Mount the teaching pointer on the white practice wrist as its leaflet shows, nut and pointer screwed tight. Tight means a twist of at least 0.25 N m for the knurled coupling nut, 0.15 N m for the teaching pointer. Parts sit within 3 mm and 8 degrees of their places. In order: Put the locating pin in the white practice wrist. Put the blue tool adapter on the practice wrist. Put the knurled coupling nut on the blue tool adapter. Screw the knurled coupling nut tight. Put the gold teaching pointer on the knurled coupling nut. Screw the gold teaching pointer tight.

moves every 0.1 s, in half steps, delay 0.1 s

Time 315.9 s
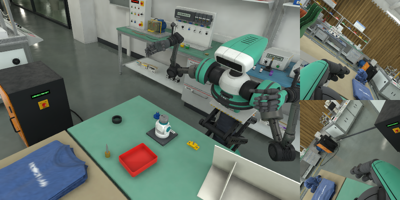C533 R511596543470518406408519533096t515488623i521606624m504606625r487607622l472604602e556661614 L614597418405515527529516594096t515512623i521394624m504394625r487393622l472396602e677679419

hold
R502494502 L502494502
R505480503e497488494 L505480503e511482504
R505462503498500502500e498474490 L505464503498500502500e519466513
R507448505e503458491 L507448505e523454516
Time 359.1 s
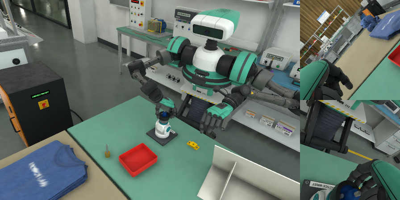C533 R525653450500600500592500538053t515513624i521581625m504580625r488573622l473576609e485619516 L565630398475591468580539546019t515477624i515429625m506457574r490460566l478460559e680613431

R500500500500542500500
R500500500500570500500
R502500500500594500500
R502500500500610500500e467502589
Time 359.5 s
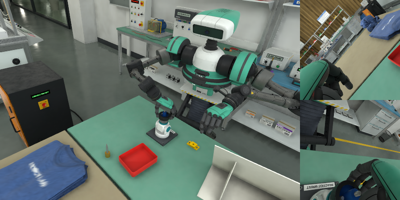C533 R525653450499600500600501494053t515513624i521580625m504580625r488573622l473576609e481621526 L565630398474591468580539546019t515477624i515429625m506457574r490460566l478460559e680613431

R502502500500616500500
R502502500500616500500
R502502498500612500500
R502502498500596500500
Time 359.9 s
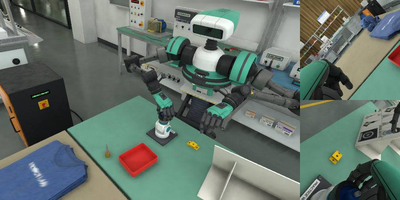C533 R525653450499600501571501430053t515513624i521580625m504580624r488573622l473576609e477620539 L565630398474591468580539546019t515477624i515429625m506457574r490460566l478460559e680613431

R502500498500576500500
R502500498500546500500
R502500498498520500500
hold
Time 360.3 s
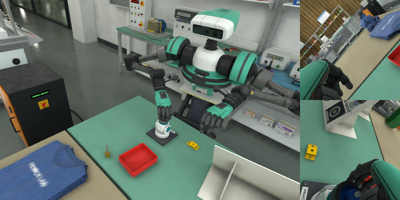C533 R525653450500600500532500405053t515512624i521579625m504579624r488573622l473576609e475619544 L565630398475591468580539546019t515477624i515429625m506457574r490460566l478460559e680613431

hold
R500500500502498500500t502519497i499490499m500494499
Rt501507500i500496500m500498500
Rt500499500i500501500m500501500
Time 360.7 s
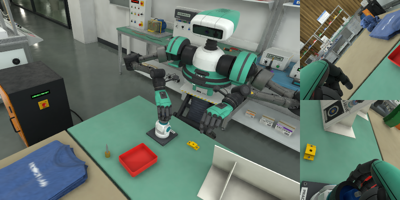C533 R525653450500600500532500405053t515512624i521580625m504579625r488573622l473576609e475619545 L565630398475591468580539546019t515477624i515429625m506457574r490460566l478460559e680613431

Rt500499500i500501500r500502500l500502500
Rt500499500i500502500m500502500r500503500l500503500
R509500505t500498500i500502500m500502500r500503500l500503500
R550500530t500495500i500505500m500505500r500506500l500506500e500498500
R587498556500496500500t500491500i500510500m500510500r500515500l500512500
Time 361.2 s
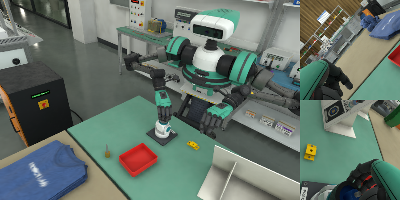C533 R526653450500600501532501405058t515509625i521582625m504582625r488576622l473578609e476619544 L565630398475591468580539546019t515477624i515429625m506457574r490460566l478460559e680613431

R562498562i500510500m500512500l500512499
R507498550500494498500m500507501r501511499
R461500509r500506500l500505498
R445502473502494498500r500502500
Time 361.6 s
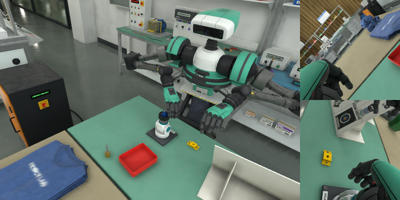C533 R535653461500600500535500406079t515500625i521593625m504594625r488595621l473591609e475618550 L565630398474591468580539546019t515477624i515429625m506457574r490460566l478460559e680613431

R434500457502496500500
R425500464500496502500r498492501
R416500482500498502500r498493501
R418500494500498500500m499495499r499498500
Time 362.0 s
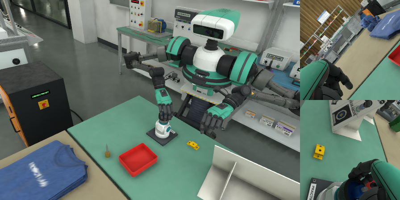C533 R522653454500600500540500408083t515500624i522598625m504597626r488594622l473594608e475618551 L565631398475591468580539546019t515477624i515429625m506457574r490460566l478460559e680613431

R456500481500496500500i498492501r500501500
R508500464i499490502m500499500e501500459
R563500477500496500500i500497501m500501501
R595498510500496500500
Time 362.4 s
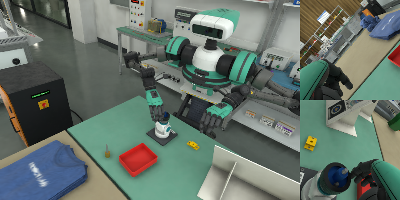C533 R517653449500600501541501409078t515500624i521592626m504593625r487594622l473594608e475617546 L565630398475591468580539546019t515477624i515429625m506457574r490460566l478460559e680613431

R602498547500494500500i500502500
R587500568498494500500
R540500564498496500500
R491500544500496500500
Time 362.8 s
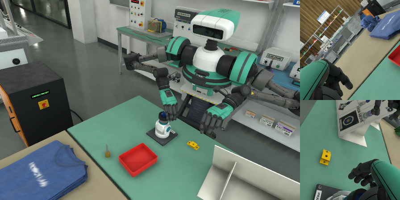C533 R534653457500600500545500410079t515500624i521593626m504593626r488594622l473594608e475619546 L565630398474591468580539546019t515477624i515429625m506457574r490460566l478460559e680613431

R460500501502494500500
R449500462502494500500
R438500448500496500500
R428500458500498500500r498494501
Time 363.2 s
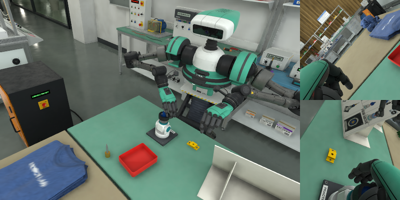C533 R530653459500600500548500413079t515500624i521593626m504593626r490599621l473594608e475618550 L565630398475591468580539546019t515477624i515429625m506457574r490460566l478460559e680613431

R416500474500498500500r498494500
R418500484500496500500m499495500r499498500e497488509
R457500475500496500500i499492501m500497499r500501500
R512498465500496500500i500490501
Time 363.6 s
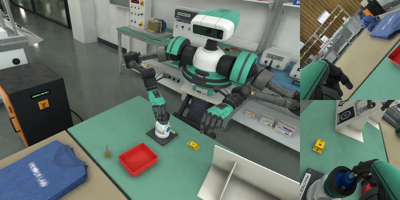C533 R515653452500600501551500414083t515500624i521601624m504594626r487592622l473594608e475617550 L565630398475591468580539546019t515477624i515429625m506457574r490460566l478460559e680613431

R564498485500496500500i501496500m500501500
R593500522500496502500i501500500
R595500559498494502500i500502500
R578498578
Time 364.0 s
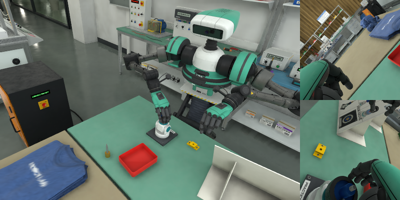C533 R527653452500600501554501416078t515500624i521592625m504594625r487594622l473594608e475618545 L565631398475591468580539546019t515477624i515429625m506457574r490460566l478460559e680613431

R532498568500496498500
R487500543502494498500
R459502495502494500500
R452500458500494500500
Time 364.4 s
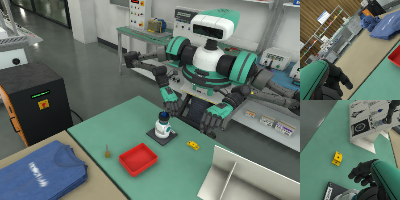C533 R533653463500600500556500417079t515500624i521593625m504594625r487594622l473594608e475618552 L565630398474591468580539546019t515477624i515429625m506457574r490460566l478460559e680613431

R443500441500496500500e500496467
R434500449500498500500r498493501
R422500463500498500500r499494500
R420500473500498500500m500495500r500498500
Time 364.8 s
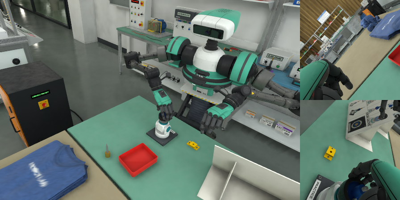C533 R523653454501600501560500420082t515500624i521596625m504597625r488595622l473594608e475617548 L565630398475591468580539546019t515477624i515429625m506457574r490460566l478460559e680613431

R460500470500496500500i499492501m500497500r500501500
R515498467i500490502m500499500
R559498488498496502500i500497501
R571500514498496502500i500501500
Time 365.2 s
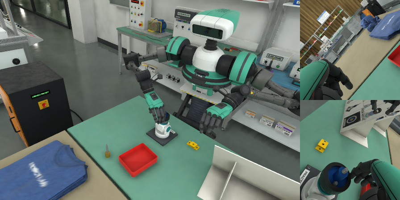C533 R517653447501600501562500422078t515500624i521592626m504593625r487594622l473594608e476618542 L565630398475591468580539546019t515477624i515429625m506457574r490460566l478460559e680613431

R550502522500496500500
R519500513
hold
hold
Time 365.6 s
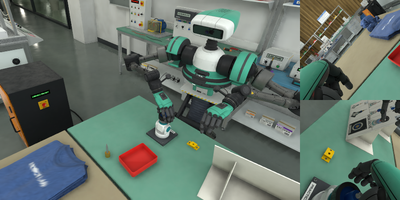C533 R526653450500600501564500423079t515500624i521593625m504593625r488594622l473594608e476619543 L565630398474591468580539546019t515477624i515429625m506457574r490460566l478460559e680613431

hold
hold
R534498545498498500500
R559498585498496500500e493490554
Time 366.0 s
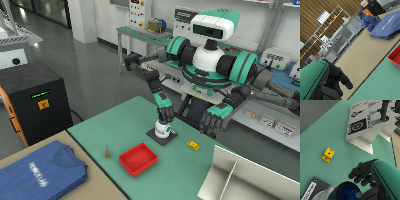C533 R526653451500600501564500423079t515500624i521593625m504593625r488594622l473594608e475619544 L565630398475591468580539546019t515477624i515429625m506457574r490460566l478460559e680613431

R535498583500496500500
R488500547500496500500
R462500492500494500500
R459500452502494500500
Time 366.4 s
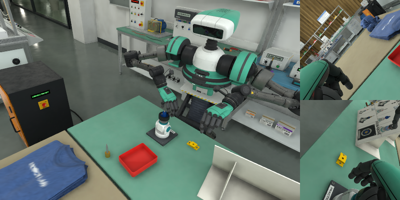C533 R531653464500600499566500425079t515500624i521593625m504593625r488594622l473594608e474617554 L565630398474591468580539546019t515477624i515429625m506457574r490460566l478460559e680613431

R450500436502496500500r498497500
R441500441500498500500r498493501
R425500456500498500500r498494501
R425500466500496500500m499495500r499498500
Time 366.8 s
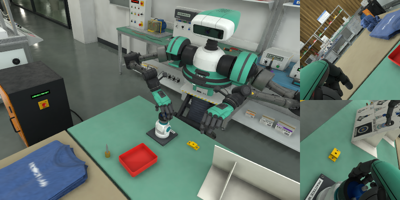C533 R523653454501600500569500428082t515500624i521596625m505597625r488595621l473594608e475618547 L565631398475591468580539547019t515477624i515429625m506457574r490460566l478460559e680613431

R466498465i499491501r500501500
R521498470498496502500i500490502e506498462
R565498503498496502500i500496501m500501500e501496484
R585498544500494502500i500501500
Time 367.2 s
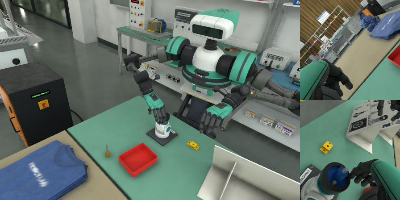C533 R516653447501600500571500430078t515500624i521592625m504593625r487594622l473594608e476619541 L565630398475591468580539546019t515477624i515429625m506457574r490460566l478460559e680613431

R579500582
R559500593500496500500
R515502575500496498500
R476500537500494498500
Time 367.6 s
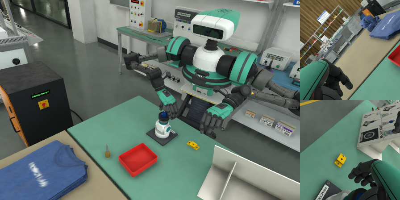C533 R532653462499600500574500432079t515500624i521593625m504594625r487594622l473594608e475618551 L565630398474591468580539546019t515477624i515429625m506457574r490460566l478460559e680613431

R461500484
R462500446502494500500
R457500430r498497500
R448500436500496500500r498493501e504498453
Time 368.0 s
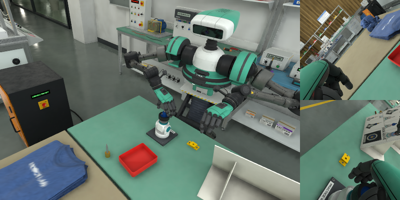C533 R526653460500600500576500436079t515500624i521593625m504594625r490600621l473594608e475618550 L565630398475591468580539546019t515477624i515429625m506457574r490460566l478460559e680613431

R432500449m500496500r498494501
R430498457498498500500m500495500r499499500
R469498463498496502500i499491502m500497500r500501500
R523498472i500490502m500499500
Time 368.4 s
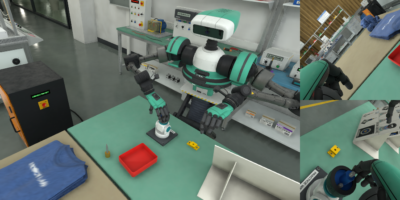C533 R515654449501600500578500438082t515500624i521600624m504593625r487593622l473594608e476618541 L565630398475591468580539546019t515477624i515429625m506457574r490460566l478460559e680613431

R565500509500496502500i500496500m500501500
R578498553500494500500i500501500m500501500
R569500592e488494561
R548500601500496500500
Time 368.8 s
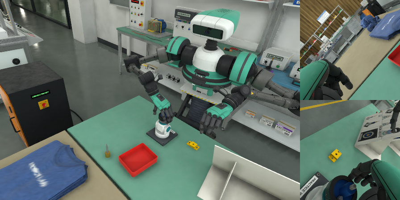C533 R526653452500600500581500441078t515500624i521593626m504593625r487594622l473594608e476619543 L565630398474591468580539546019t515477624i515429625m506457574r490460566l478460559e680613431

R507502576500496500500
R471500533500494498500
R462500480502494498500
R470500442502494500500
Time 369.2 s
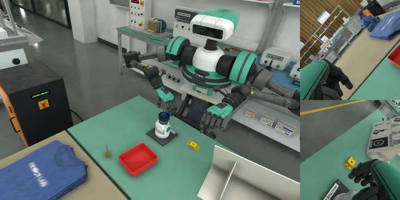C533 R526654465500600499583499444079t515500624i521594626m504593625r488595622l473594608e475618551 L565630398475591468580539546019t515477624i515429625m506457574r490460566l478460559e680613431

R467500427500496502500r498497500
R455500431500498500500r498493501
R439500440500498500500m499496500r499494500
R434498449500498502500r500498500e507492460
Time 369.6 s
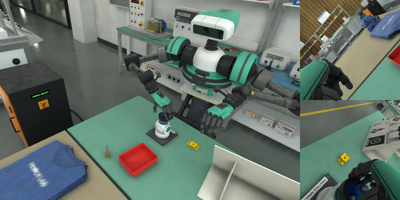C533 R522654453501600500585500447082t515500624i521596625m505598625r488595622l473594607e476619542 L565630398475591468580539546019t515477624i515429625m506457574r490460566l478460559e680613431

R475498460498496502500i499491501m500497500r500501500e508492462
R526498475498496500500i500490501e509498468
R559502510500496500500i500497500m500501500e503504491
R560500540500496502500i500501500m500501500
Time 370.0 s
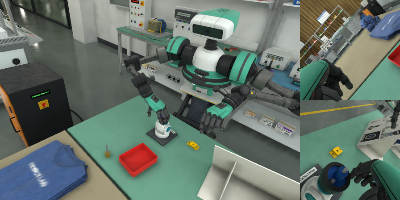C533 R518654445501600500586500449078t515500624i521592625m504593625r487594622l473594607e478619534 L565630398475591468580539546019t515477624i515429625m506457574r490460566l478460559e680613431

R537502538
R513498518
R500500502500500498500
R500500498
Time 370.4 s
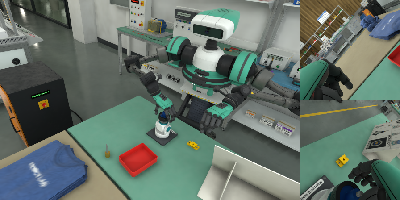C533 R525654451499600500587501451079t515500624i521593625m504593625r488594622l473594607e477619537 L565630398475591468580539546019t515477624i515429625m506457574r490460566l478460559e680613431

Rt500502500i500497500m500497500r500497500l500497501
Rt500504500i500495500m500495500r500495500l500495502
Rt500504500i500495500m500495500r500495500l500495501
Rt500504500i500495500m500495500r500495500l499496500
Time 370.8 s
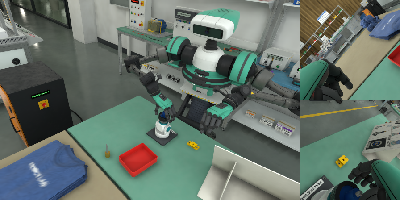C533 R525654450500600500587500451074t515502625i521590625m504591625r488591622l473590609e477619537 L565630398475591468580539546019t515477624i515429625m506457574r490460566l478460559e680613431

Rt500504500i500495500m500495500r500495500l500497500
Rt500504500i500495500m500495500r500495500l500496500
Rt500504500i500495500m500495500r500495500l500495500
Rt500504500i500495500m500495500r500495500
